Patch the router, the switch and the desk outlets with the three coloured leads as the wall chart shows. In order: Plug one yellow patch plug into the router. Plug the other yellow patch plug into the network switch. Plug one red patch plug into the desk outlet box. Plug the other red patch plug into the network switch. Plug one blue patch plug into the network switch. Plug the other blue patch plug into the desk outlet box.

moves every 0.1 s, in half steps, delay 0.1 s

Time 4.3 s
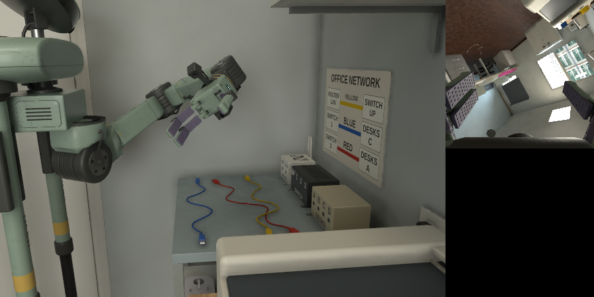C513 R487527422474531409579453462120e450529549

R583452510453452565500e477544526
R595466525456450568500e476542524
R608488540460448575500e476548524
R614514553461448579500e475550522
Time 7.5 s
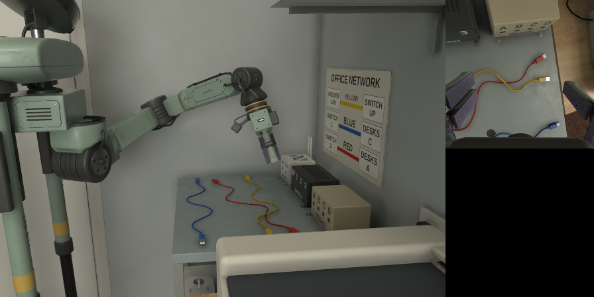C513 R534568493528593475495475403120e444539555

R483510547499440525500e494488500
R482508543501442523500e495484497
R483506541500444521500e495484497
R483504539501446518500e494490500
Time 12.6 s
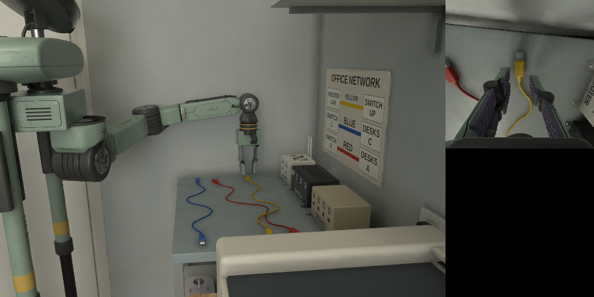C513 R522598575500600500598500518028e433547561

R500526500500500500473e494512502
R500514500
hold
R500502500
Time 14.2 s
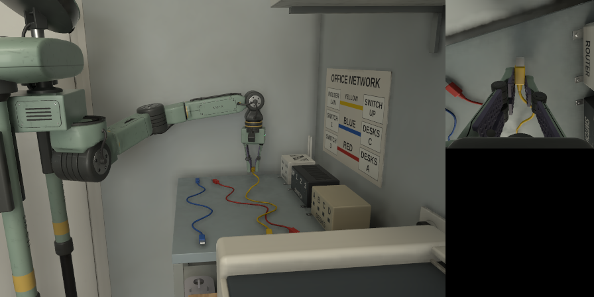C513 R527594572500600500598500478014e439545559

R522492489500540500500
R523498487500538500500
R523500487500538500500
R523500487499540498500
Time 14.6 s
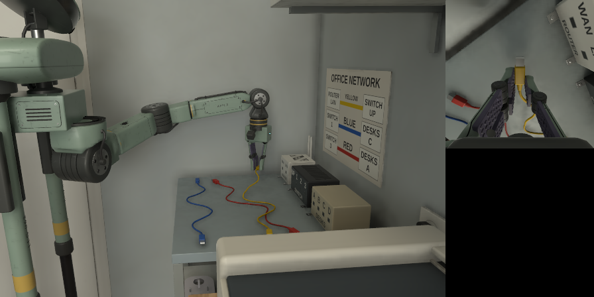C513 R531592570500600500587500451014e443545557

R523500487501540498500
R524500489502540499500e522496489
R524502489500538500500e526494488
R520502492500538500500
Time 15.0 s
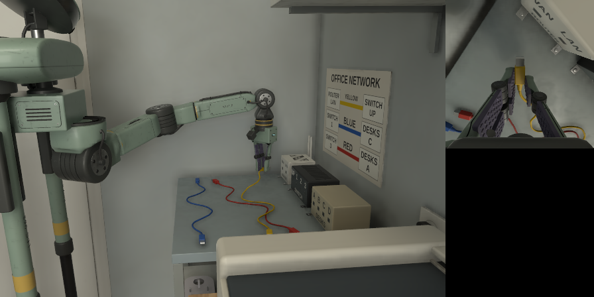C513 R536592567500600500570500428014e448546555

R517504495500540500500
R513506500500540500500
R513508500500540500500
R513508500500540500500
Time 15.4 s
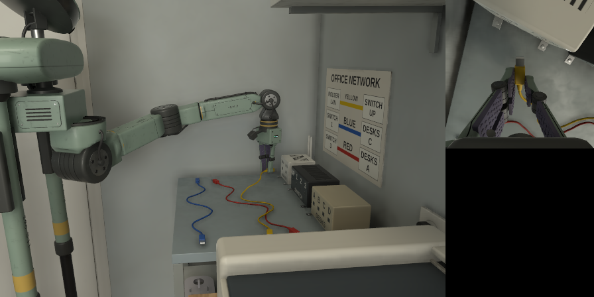C513 R540593566500600500544500410014e452546553

R513508500500540500500
R511508503500538500500e508498493
R509506501502532499500
R507502502502522499500
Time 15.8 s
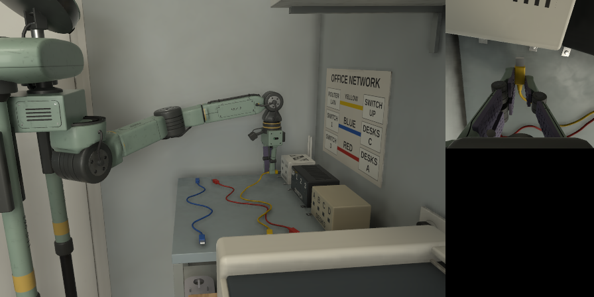C513 R543595566500600500520500402014e454547551

R504502499500512500500
hold
R500500500
hold
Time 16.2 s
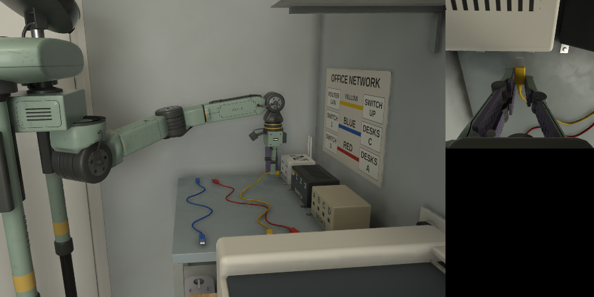C513 R543595566500600500510500400014e455547551

hold
R504500501
R511500501
R515500502500502500500
R518500503
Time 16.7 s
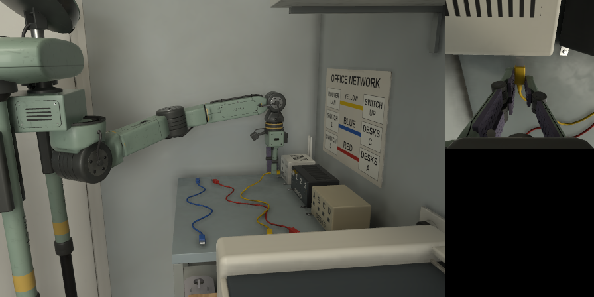C513 R545595566500600500510500400014e456547550

R518500503
R517500501
R517500501
R520500502
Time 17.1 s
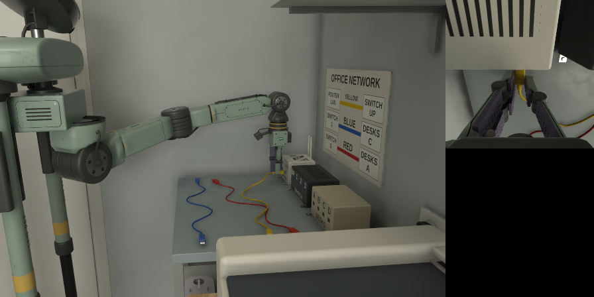C513 R548595567499600500509500400014e461547547

R521500502
R521500502
hold
hold
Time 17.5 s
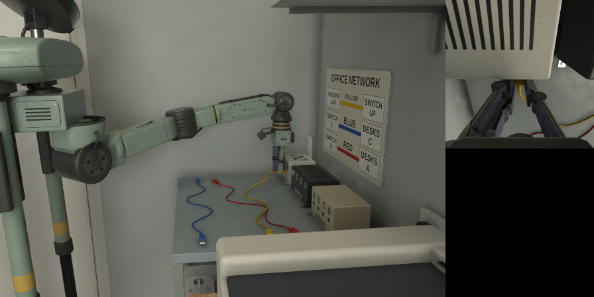C513 R550595567498600499509500400014e465547544

R504500501
R499500498
R498500499
hold
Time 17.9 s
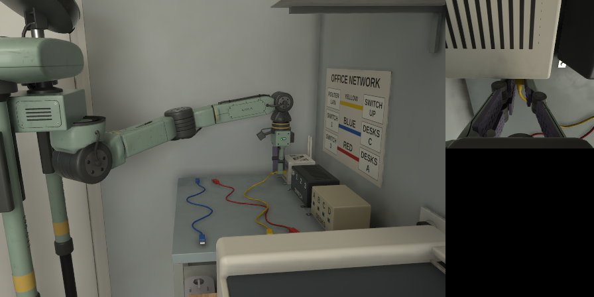C513 R550595567500600500509500400014e464547545

hold
R499500498500500500515
hold
hold
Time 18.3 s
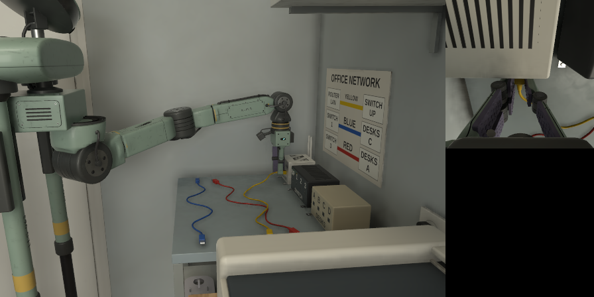C513 R550595567500600500509500400017e463547545

hold
R498498501
R494486500
R488472495500502500500
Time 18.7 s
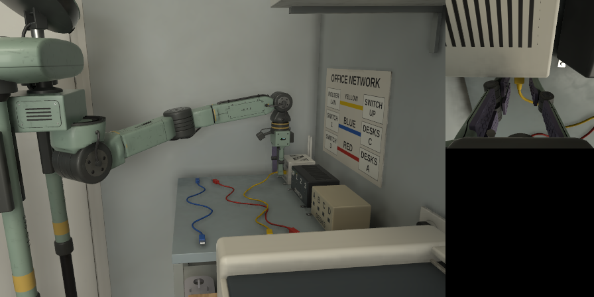C513 R550594567500600500509500400029e463547546

R476460482500510500500
R467458466500520500500e457476524
R463466448500530500500e456480526
R467478433498536501500e465488521
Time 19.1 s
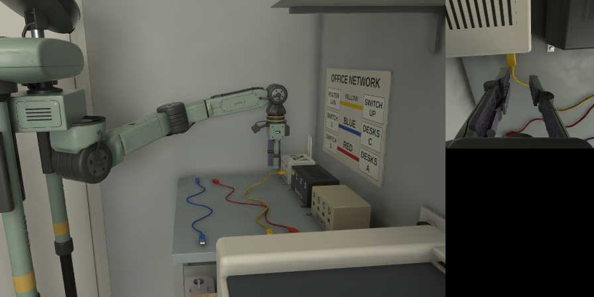C513 R544587562500600501500501400029e457544549

R476490420498540501500e471494515
R483496415498540501500
R486500414499540502500
R488502414499540502500
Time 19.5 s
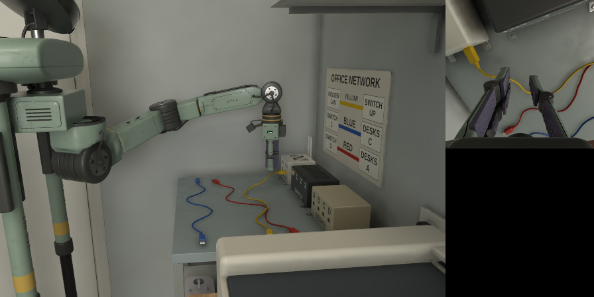C513 R539585544500600501469501405029e451543553

R488500412498540501500e504502499
R488500412498540501500e505496496
R489500416498540501500
R489502416498540501500
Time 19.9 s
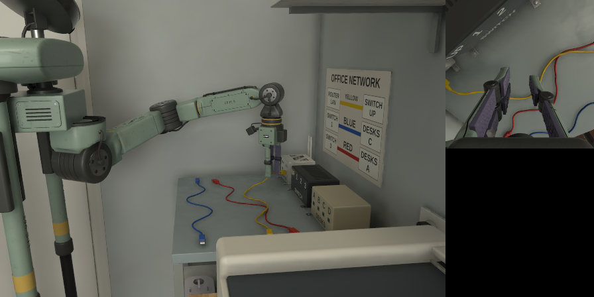C513 R537585528500600500446501416029e451542552

R489500416500538500500
R488500412500538500503e523500487
R488500412499540502500e521490485
R489500416499540502500e518472482
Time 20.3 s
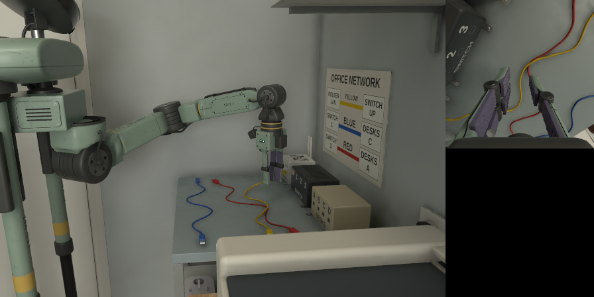C513 R535585510501600501425501434030e455543550

R488500414498540501500e521472479
R488500414500538500500e527484477
R488500414500540500500e532496476
R488502414498540501500e534504475
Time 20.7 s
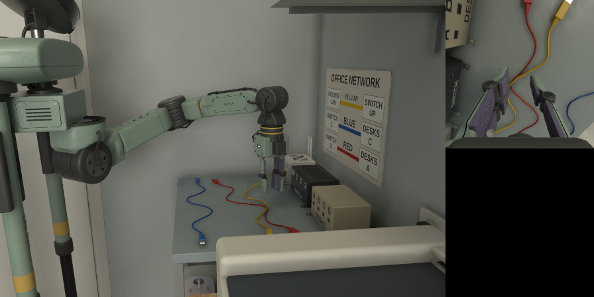C513 R532585490500600501408500462032e461538545

R488510418498538501500e534510475
R489520422500538500500e534512475
R490528426500538500500e536514472
R491532430498536501500e534516473
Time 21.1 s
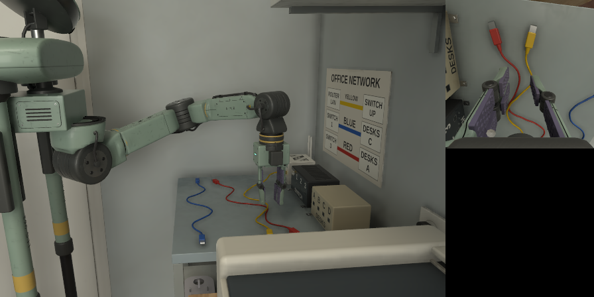C513 R530588475500600501401500485032e467540541

R493526448498526501500
R496516468500516500500
R498506486500508500500
hold
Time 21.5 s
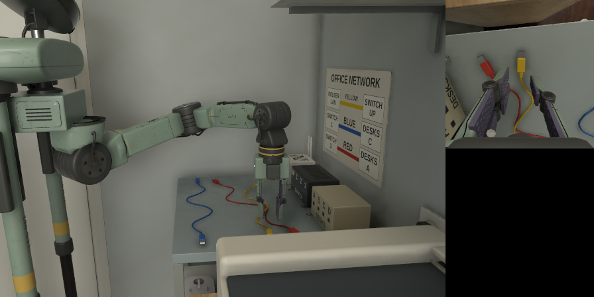C513 R528593466500600501400500502032e472542536

hold
R500500500
R500502500
R500514500
R500530500500500500496
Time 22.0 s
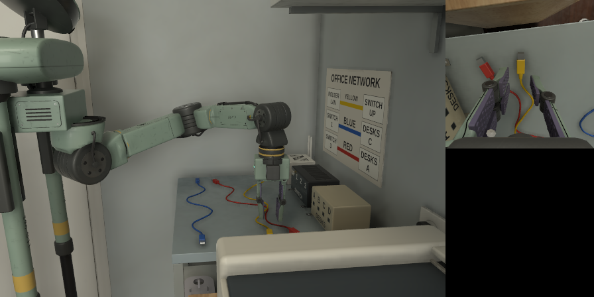C513 R528594466500600500400500503032e473543536

R498540501
R499544502500500500496
R501536502
R500526500500500500473
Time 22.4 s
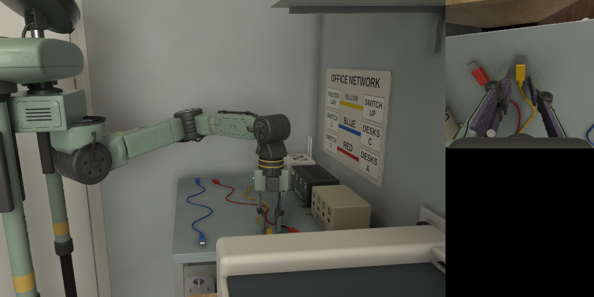C513 R528602466500600500400500503027e473548537

R499514498
R500506500
hold
hold
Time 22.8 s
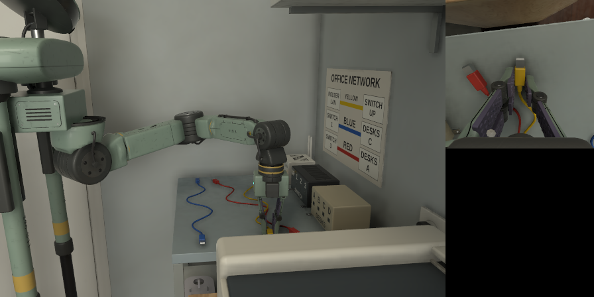C513 R528604466500600500400500503014e473549537

R501484502499498498500e496486501
R502468506499494498500e494476502
R504454520500484500500
R505450532501474502500
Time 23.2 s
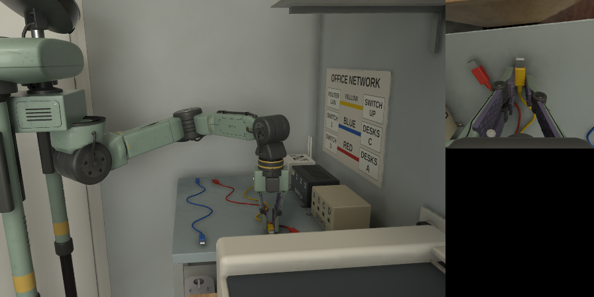C513 R529598467500600500400500498014e472545538

R506448542500466500500
R507450544500462500500
R509458550500460500500e477472513
R510468553501460502500e475474514
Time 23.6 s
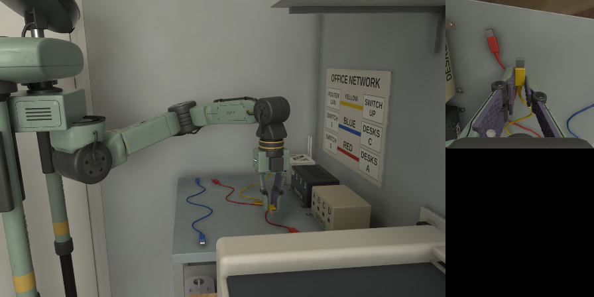C513 R530589475500600500403500475014e468542540

R511482557500462500500e474488518
R513492563500462500500e473494521
R512500567500462500500e473496521
R512502567502462499500
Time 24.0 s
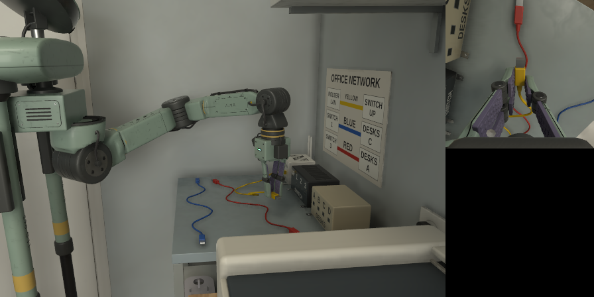C513 R532586488500600499414500449014e463539543

R512502567502460499500
R512502567500460500500
R512502567500462500500e481496512
R512502567502462499500e479496513
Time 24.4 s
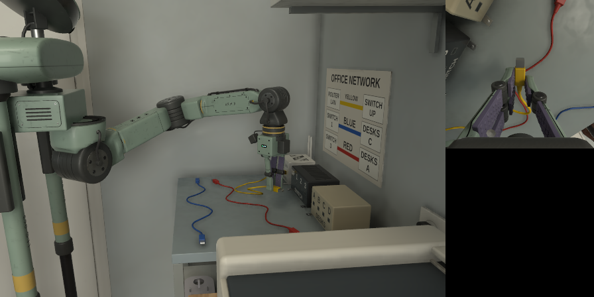C513 R535586502500600499431500427014e458539547

R512502567502460499500e482494510
R512504567500460500500
R512502567500462500500
R512500567500462500500
